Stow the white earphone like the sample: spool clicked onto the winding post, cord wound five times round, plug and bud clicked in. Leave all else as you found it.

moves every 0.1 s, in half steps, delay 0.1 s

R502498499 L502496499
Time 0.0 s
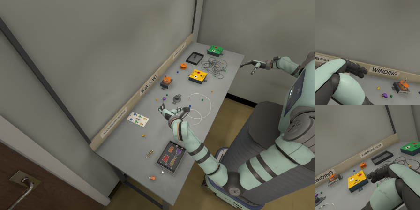C550 R641684478415535461461510592081t513490603i518589604m503590605e738674421 L510667384534544583594491466081t513510603i518411604m503411605e567679297

B505499500
B517497502
B532494503
B544491504
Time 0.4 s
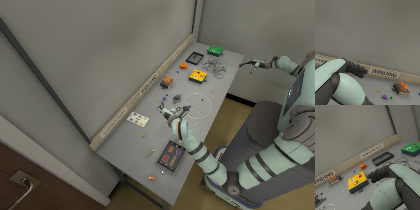C550 R639683479415535461461509592081t513490603i518589604m503590605e736674423 L508665385534543584594492466081t513510603i518411604m503411605e565679299

L486508514 B551490505
B553490505
B547490504
B536492504
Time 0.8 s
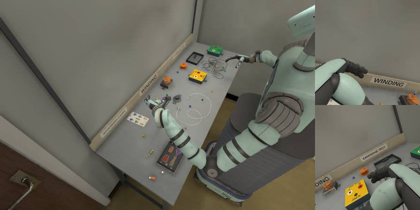C550 R618685497416535459460510591081t513490603i518589604m503590605e720674440 L489667402533544584594490468081t513510603i518411604m503411605e550679312

B522496503
R511492490
hold
hold
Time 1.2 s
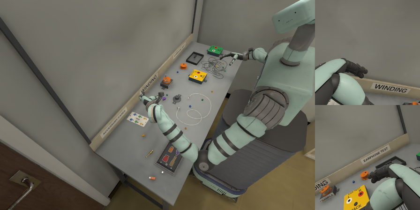C550 R612684502416535459459510591081t513490603i518589604m503590605e712674447 L484667405532544584594491468081t513510603i518411604m503411605e543679319

hold
hold
hold
hold
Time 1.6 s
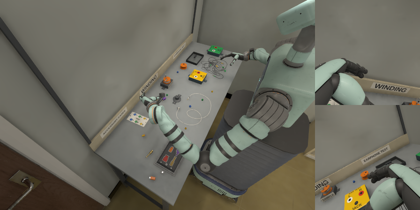C550 R613684502416535459459510591081t513490603i518589604m503590605e712674447 L484667405532544584594491468081t513510603i518411604m503411605e543679319

hold
hold
hold
Li499500500m500511500
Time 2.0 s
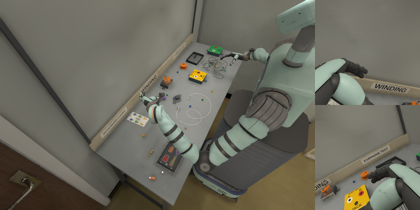C550 R613684501416535459459510591081t513490603i518589604m503590605e712674447 L484666405532544584594491468081t513510603i518411604m503411605e543679319

Li497500500m500533492
Li496500500m501548473
Li496500500m502540461
Lm502521465
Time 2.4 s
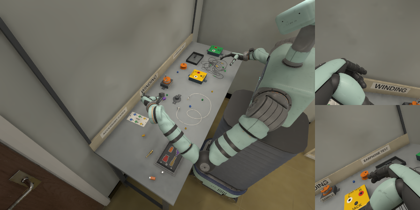C550 R613684502416535459459510591081t513490603i518589604m503590605e712674447 L484667405532544584594491468067t513510603i515411604m504451590e543679319

hold
Lm500501493
hold
R498498501502498499500t500504501i500496501m500496500 L502498499499502503500t500496501i500505501
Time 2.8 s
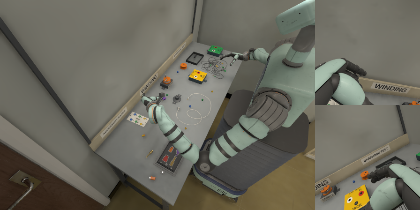C550 R613684502416535459459510591081t513490603i518589604m503590605e712674447 L484667405532544584594491468060t513511603i513412604m505463563e543679319

R489500506510494498500m500495500 L506502500497508510500t500492500i500510497
R479502514516488498500t500504501i500495501m500495500 L509508501497512514500t500489496i500512492
R473502518522484496500t500504500i500496500m500495500 L511512502494518519500t500487490i500509489
R468504522528482494500t500511502i500494501m500497500 L513512502492522524500t500487487i500509488
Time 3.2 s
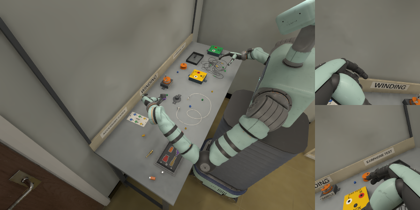C550 R610685504419540456453502588078t513494604i518584605m503585605e710676451 L485668405534548581593497462044t513501602i513426601m505463563e543679319

R466504523530480494500t500501500i500499500m500499500 L513512502492522526500t500489490i500510493
R465504521530480494500t500500499m500499500 L515514501492522526500t501489494i501510496
R465504521528480494500t500497499 L515514501492522526500t501490498i501509499
R467502520528480494500 L515512501492522526500t501495499i501505500
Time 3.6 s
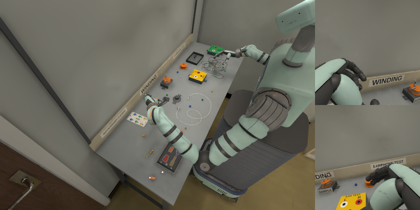C550 R602687509428553455440486579072t513498605i518581606m503582605e704678462 L488672405537560571584512447024t513486591i513437592m505463563e544679319

R466502519528480494500e462510541 L517512500492524526500i501505500
R466504519528480494500e460510538 L517514500492522524500i500503500
R465504521528480496500e462504541 L516514503492522524500
R465504521530480495500e464500541 L516512503492522526500t500497500
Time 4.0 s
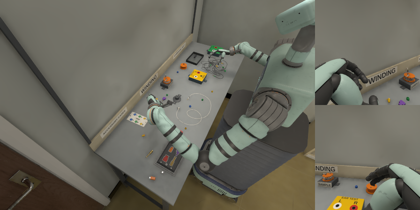C550 R594689513438565457428474564073t513497604i518582606m503582605e696680472 L491676406535571561570524433017t514483590i514442592m505463563e544679320

R467504520530482494500e462500537 L517512500492522526500t500496500
R468504518528482494500 L517514500492522526500t500496499i501505498m500500499
R466504519528480494500 L517514500492522524500t500499500i500501500m500501500
R466504519528480494500 L517514500492522524500t500498499i500503499
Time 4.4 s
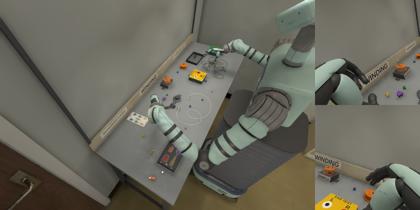C550 R587691518447576463418465546073t513497604i518582606m503582605e687680480 L495680406529581551552532421013t514479590i515445591m505463562e544680320

R466502519528480496500 L515514501492524526500t500500501i500498501
R466504519530480495500 L515514501492524526500e501504508
R466504519530480494500 L517514500492522524500m500499500e503506508
R466504519528482494500 L517514500492522524500
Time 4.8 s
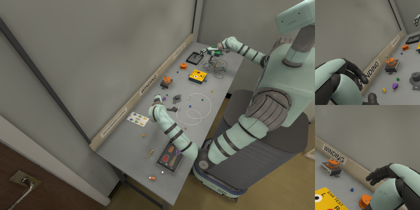C550 R579693523455585473411461524073t513497604i518582606m503582605e678678488 L497684406521588542531535411012t514479591i515444592m505464563e544680321

R466504519528482494500 L518514502492522526500
R466504519530480495500 L520514501492522526500
R466504517530480495500 L519514500492522524500
R466506517528480494500 L517514500492522524500
